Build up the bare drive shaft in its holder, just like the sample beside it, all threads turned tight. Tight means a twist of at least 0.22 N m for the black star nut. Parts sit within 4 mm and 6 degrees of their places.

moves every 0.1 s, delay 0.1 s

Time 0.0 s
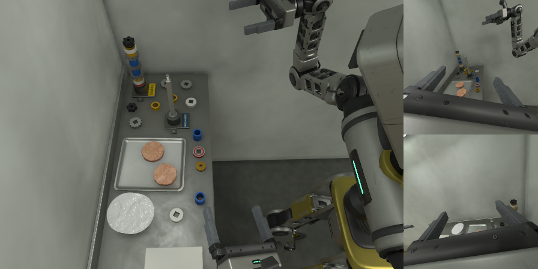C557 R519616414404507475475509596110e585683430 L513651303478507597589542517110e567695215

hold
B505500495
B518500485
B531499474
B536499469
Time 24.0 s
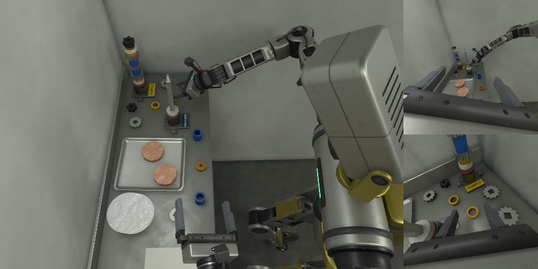C557 R470718443426563522528500596058e578661446 L497666312486507599590542509110e544710220

R489523503
R490526503
R494521501
R498512500e492503498
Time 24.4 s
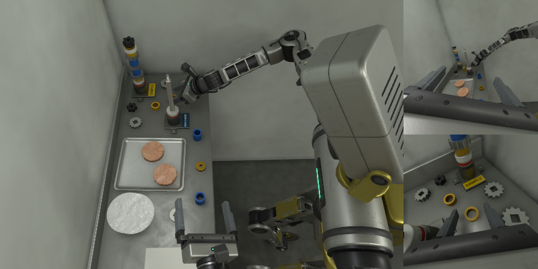C557 R466727444426563521528500596058e574664445 L497666312486507599590542509110e544710220

Re498497500
R500500500
hold
R500500500500501500460
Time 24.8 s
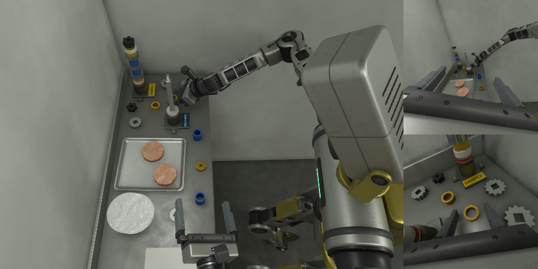C557 R466729444426563522528500596058e572664445 L497666312486507599590542509110e544710220

R500500500500500500460
R500500500500500500460
hold
R500498500
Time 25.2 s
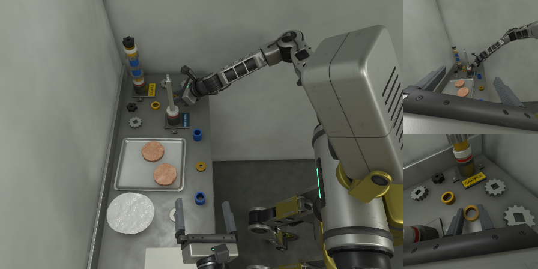C557 R466729444426563522528500596032e572664445 L497666312486507599590542509110e544710220

R500486500
R500471500
R500459498500498500500
R500453498500497500500
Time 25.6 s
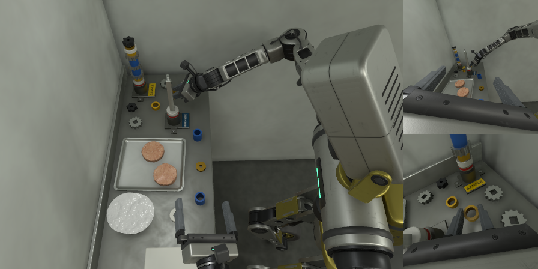C557 R466723444426563522528500596032e573663445 L497666312486507599590542509110e544710220

R499451497500497500500
R499451495499496500500
R500451493499496500500
R500451492500496500500
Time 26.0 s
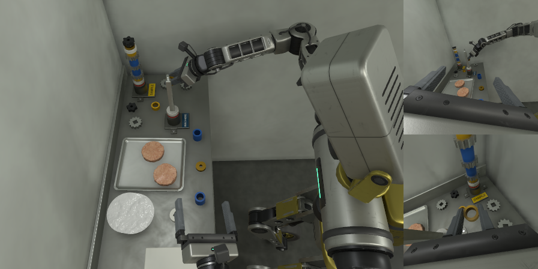C557 R466699442425563517523501597032e578658446 L497666312486507599590542509110e544710220

R501451489500496500500
R501452487500496500500
R501454482500495500500
R501457476500495500500
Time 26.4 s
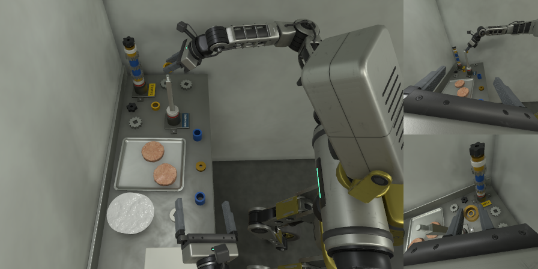C557 R467677437424563513517500599032e578655446 L497666312486507599590542509110e544710220

R502464468500496500500e488491497
R502473464500497500500e486489497
R502485465e488494498
R503496471
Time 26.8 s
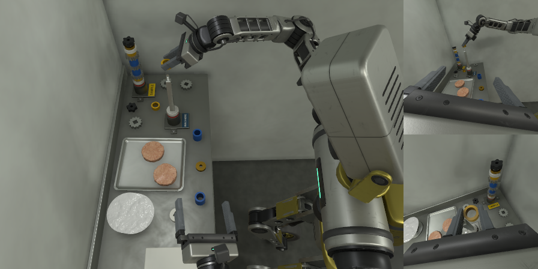C557 R468663423423563509511500599032e574651445 L497666312486507599590542509110e544710220

R502501483
hold
hold
hold
R500504500
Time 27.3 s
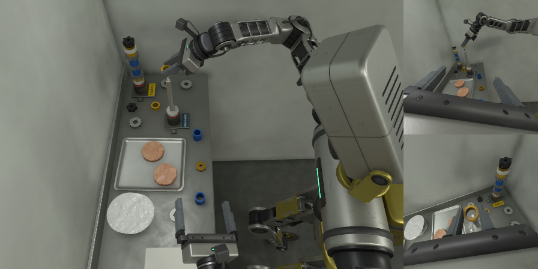C557 R468663417423563508511500599032e571651445 L497666312486507599590542509110e544710220

R500509500
R500515500
R500518501
R500520500
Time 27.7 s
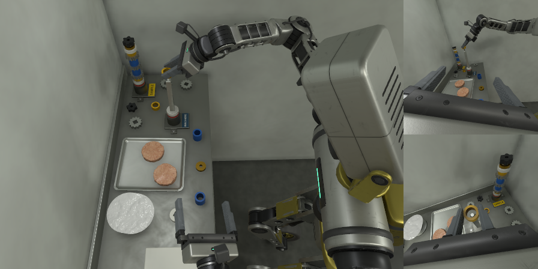C557 R468667417423563508511500599032e572652445 L497666312486507599590542509110e544710220

R500522500
R500527500
R500532500
R500536500
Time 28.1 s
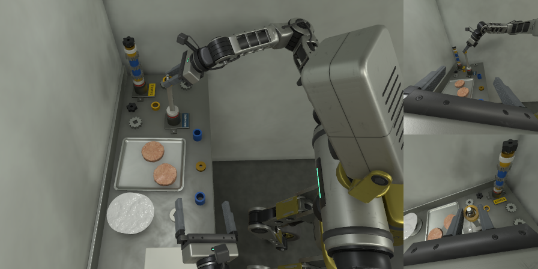C557 R468677417423563508511500599032e573654446 L497666312486507599590542509110e544710220

R500538500
R501539500
R500539500
R500540501
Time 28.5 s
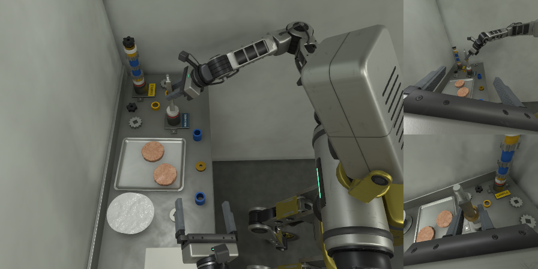C557 R468693417423563508511500599032e575657446 L497666312486507599590542509110e544710220

R500537500
R501527500
R500515500
R500506500
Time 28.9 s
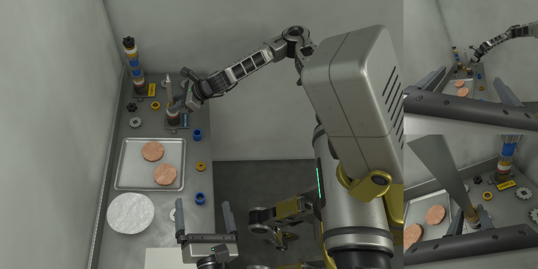C557 R468707417423563508511501599032e574661445 L497666312486507599590542509110e544710220

hold
hold
R500501500500500500540
R500501500500500500540
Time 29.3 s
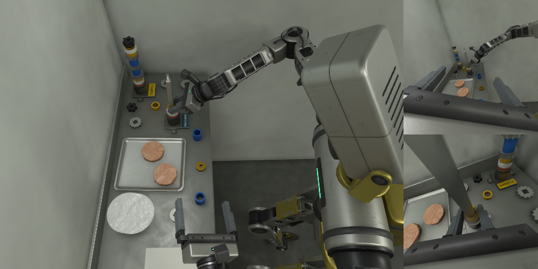C557 R468710417423563508511501599032e573661445 L497666312486507599590542509110e544710220

R500500500500500500524
hold
R508499500
R522499501
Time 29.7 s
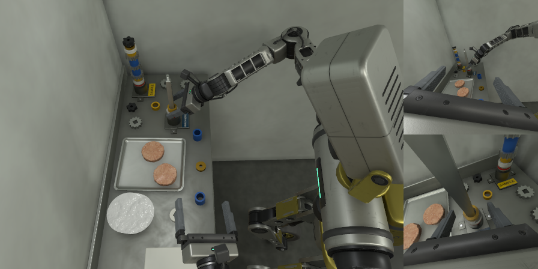C557 R468710417423563508511501599074e573661445 L497666312486507599590542509110e544710220

R533503507500502500500
R538509517500506500500
R533514530500509500500
R524515542500511500500
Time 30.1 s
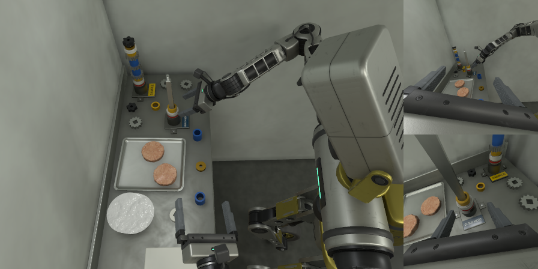C557 R481712421423563511515500599074e585658446 L497666312487507599590542509110e544710220

R513512550500512499500
R504506554500512499500
R497501555501512500500
R492497554501511500500
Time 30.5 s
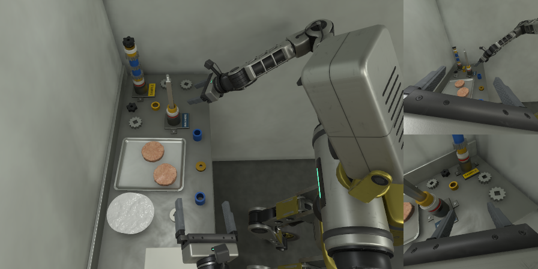C557 R488716441427564524532500595074e593655446 L497666312486507599590542509110e544710220

R490499545500508500500
R489506530500505500500
R492509516
R496506506
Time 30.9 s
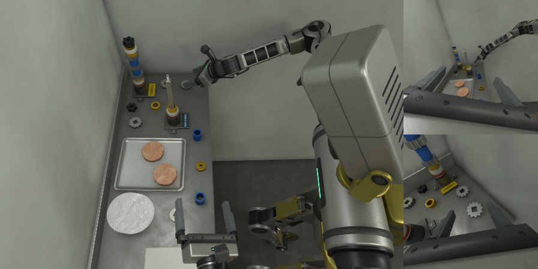C557 R484717460431564534544500590074e589657446 L497666312486507599590542509110e544710220

hold
hold
hold
R494511502
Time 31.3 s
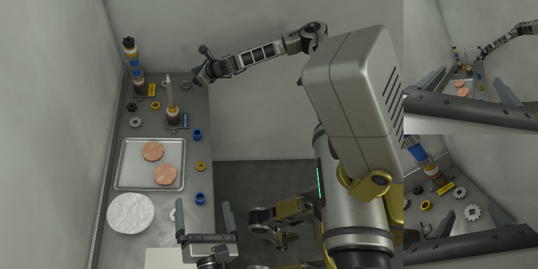C557 R483719462431564534544500590074e588657446 L497666312486507599590542509110e544710220

R490522504
R491526503
R495521502
R498512501
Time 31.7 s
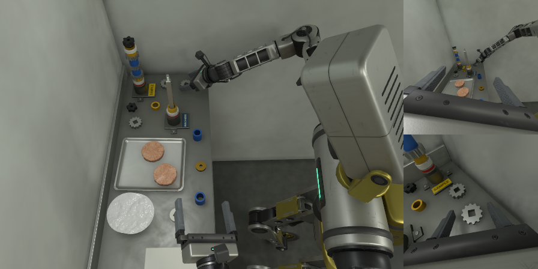C557 R479727463431564534544500590074e583661446 L497666312486507599590542509110e544710220

hold
hold
hold
R500500500500500500460
R500500500500500500460
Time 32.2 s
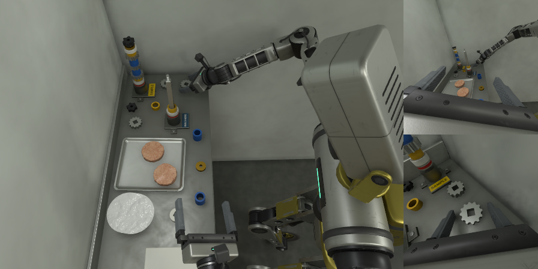C557 R479729463431564534544500590074e582662446 L497666312486507599590542509110e544710220

R500500500500500500460
R500500500500500500490
R500492500500500500490
R499478500500500500490
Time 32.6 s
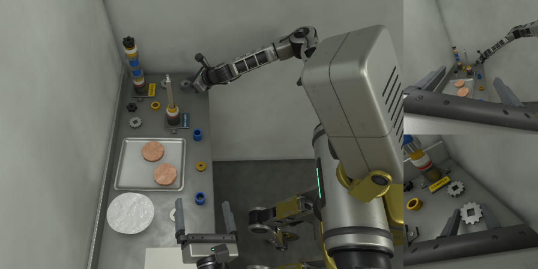C557 R479729463431564534544500590048e582662446 L497666312486507599590542509110e544710220

R499463499500498500500
R499453497500495501500
R499450495500493501500
R498449492500492500500
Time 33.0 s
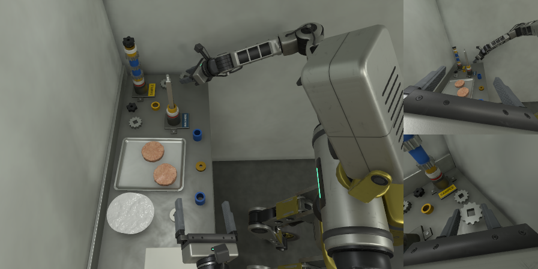C557 R479718463430564532542500591048e586658446 L497666312486507599590542509110e544710220

R497449490500492500500
R496450487500491500500
R495452483500490500500
R495453479500490500500
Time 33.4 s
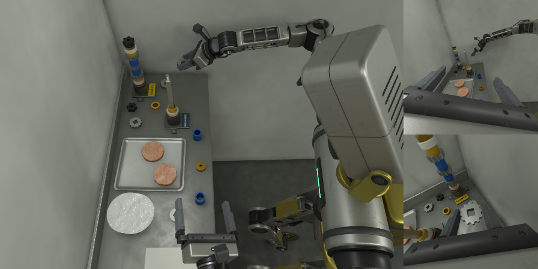C557 R478693458426564522529500596048e591655446 L497666312486507599590542509110e544710220

R494456474500490500500
R492459469500490500500
R491465464500491501500
R490471459500491501500
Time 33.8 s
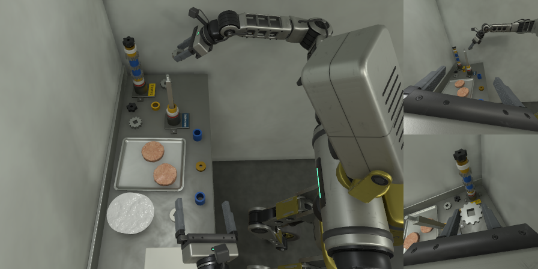C557 R475674447424564511514500599048e587654446 L497666312486507599590542509110e544710220

R489478455500492500500
R489485452500492500500e476498498
R490492455500494500500e478497498 Le502498500
R492498463e481499496
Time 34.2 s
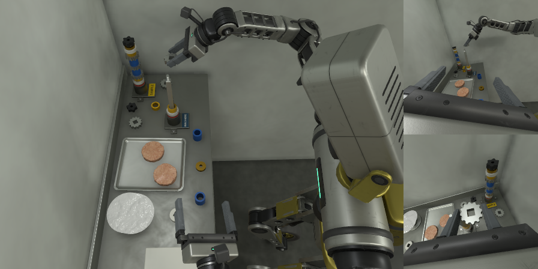C557 R471664428423564501502500600048e578654446 L497666312486507599590542509110e544709220

R494501476500499500500e487501497
R497500490
hold
hold
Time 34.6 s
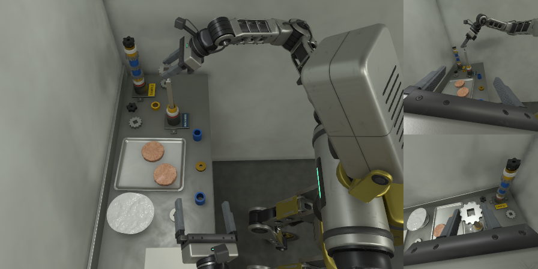C557 R468663417423564499499500600048e572654445 L497666312486507599590542509110e544710220

R500500500
R500502500
R501506500
R501511500
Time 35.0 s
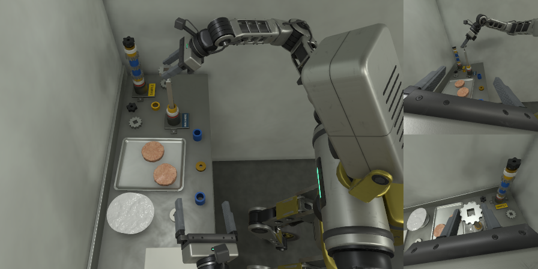C557 R468664417423564499499500600048e572654445 L497666312486507599590542509110e544710220

R501515500
R501516500
R501515500
R500516500
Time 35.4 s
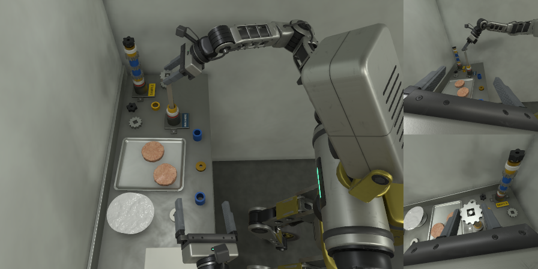C557 R468671417423564499499500600048e574655446 L497666312486507599590542509110e544710220

R500521500
R500527500
R500534500
R500538500
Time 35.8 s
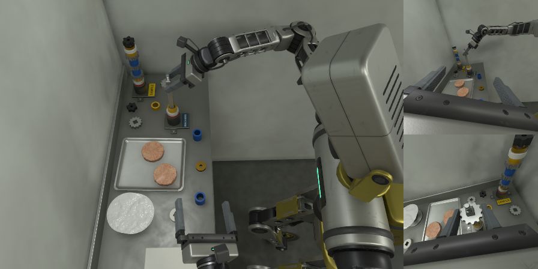C557 R468681417423564499499500600048e576657446 L497666312486507599590542509110e544710220

R501539500
R501539500
R500539500
R500532500
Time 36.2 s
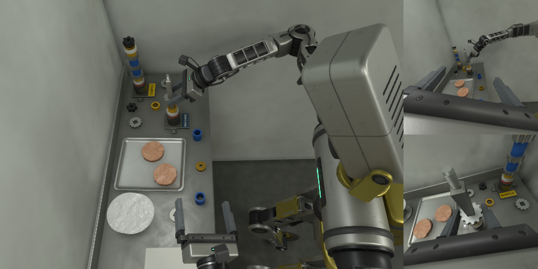C557 R468698417423564499499500600048e577659446 L497666312486507599590542509110e544710220

R501520500
R501509500
R500503500
hold
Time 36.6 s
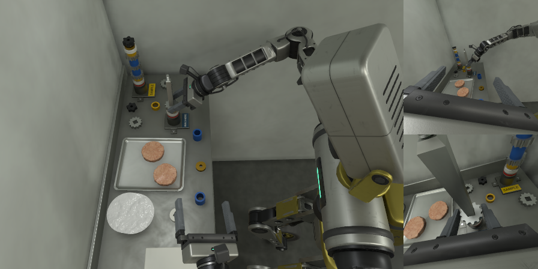C557 R468706417423563499499500600048e577662446 L497666312486507599590542509110e544710220

hold
R500501500500500500516
hold
hold
hold
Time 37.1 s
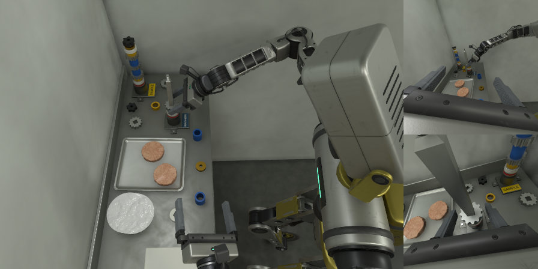C557 R468706417423564499499500600064e577662446 L497666312486507599590542509110e544710220

R507498500
R518496501
R526494499500498499500
R526492495500495499500
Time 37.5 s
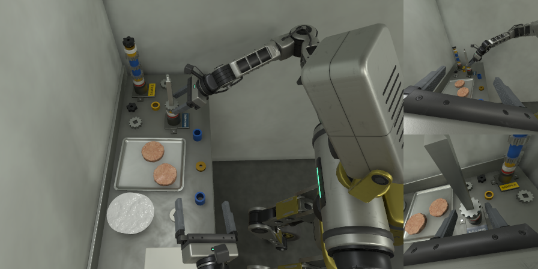C557 R474705417423564499499500600064e580660446 L497666312487507599590542509110e544710220

R525495487500491499500
R526501476500486499500
R528509470500484498500
R530515470500484498500
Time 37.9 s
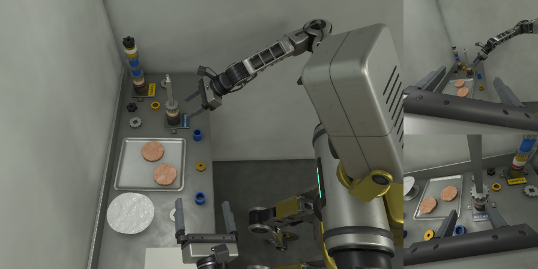C557 R484704411425565489485500599064e590655446 L497666312487507599590542509110e544710220

R525519475500487499500e510498499
R516522482500493499500e501503500
R507518489e496504500
R502508495500499500500e497502500
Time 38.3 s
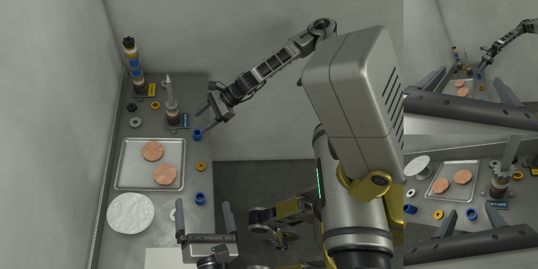C557 R494712400429566476468500595064e594654446 L497666312487507599591541509110e544710220

Re499501500
hold
R500500501
R497507500500500500494
R492518497
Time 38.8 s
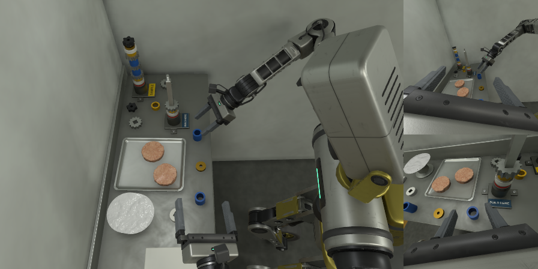C557 R494714399429566475467500594064e593655446 L497666312486507599590542509110e544710220

R491524496
R493523497
R497517498
R499508500
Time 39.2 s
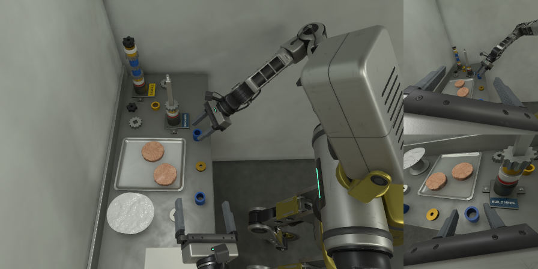C557 R491723398429566475467500594058e587659446 L497666312486507599590542509110e544710220

hold
hold
hold
R500500500500500500460
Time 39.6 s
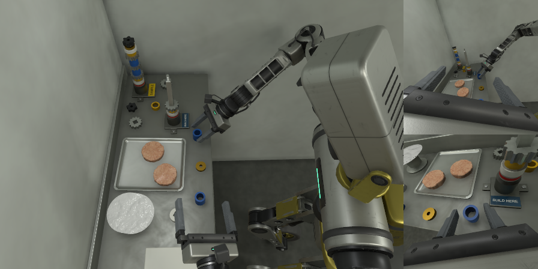C557 R491725398429566475467500594058e586660446 L497666312486507599590542509110e544710220

R500500500500500500460
R500500500500500500460
hold
R500492500
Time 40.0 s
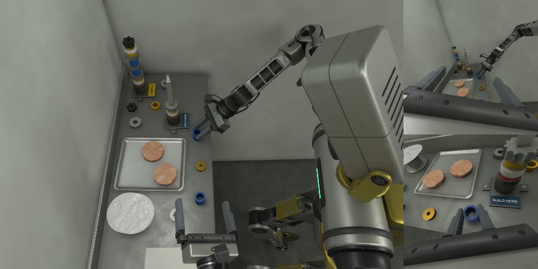C557 R491725398429566475467500594032e586660446 L497666312486507599590542509110e544710220

R500478500
R499464501500502500500
R498455501500505500500
R497451502500508500500
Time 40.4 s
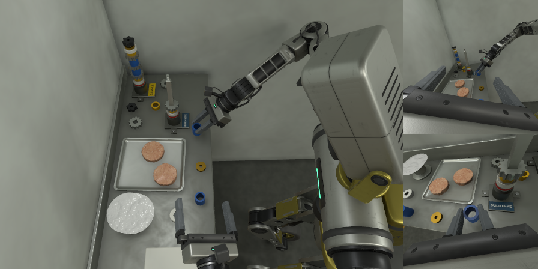C557 R491716398429566476468500595032e589657446 L497666312486507599590542509110e544710220

R496450503500509500500
R495450505500510500500
R494450506500510500500
R492451508500510500500
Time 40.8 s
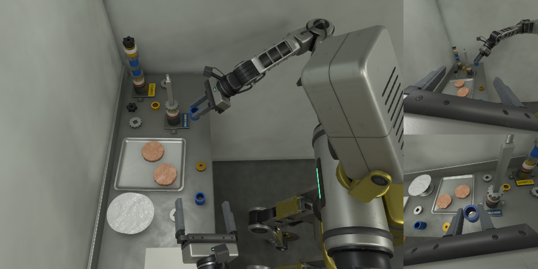C557 R489694400427566486481500598032e590655446 L497666312486507599590542509110e544710220

R489452510500511500500
R485454512500511500500
R481456515500510500500
R477461520500510500500e467499497
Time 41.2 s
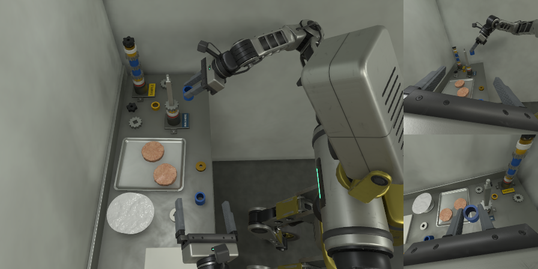C557 R484671405425567499499500600032e582656446 L497666312486507599590542509110e544710220

R471469524500509501500e468497495
R469480524500507501500e473498496
R472493521
R481499515
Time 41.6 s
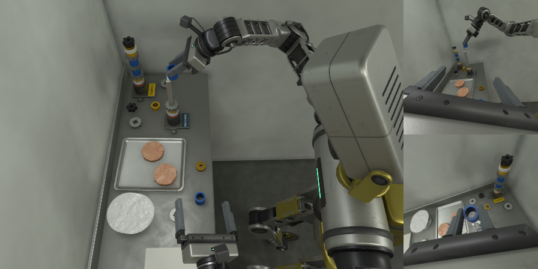C557 R472659414426567507510501599032e568655444 L497666312486507599590541510110e544710220

R492501507
hold
R501500500500501500500
hold
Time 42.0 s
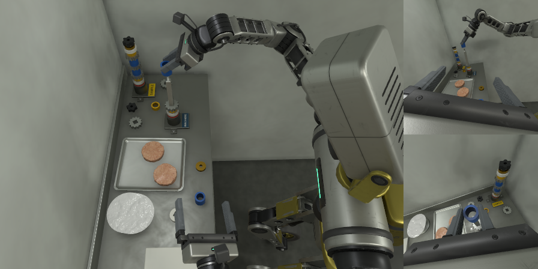C557 R468659417425566508510500599032e566656444 L497666312486507599590542509110e544710220

hold
R500504499
R500509499
R500515500
